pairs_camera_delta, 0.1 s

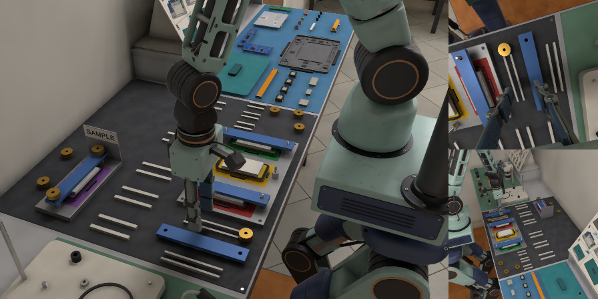R -45 119 872, 1 78 62, -36 58 -73, 44. Base. Camera 1477, 0 -79 -62

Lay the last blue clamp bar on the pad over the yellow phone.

position x=-9 y=+21 z=-16 rotation rx=-0.3 ry=-0.1 rz=+0.0 | base forward=+0 left=+0 turn_left=+0.0
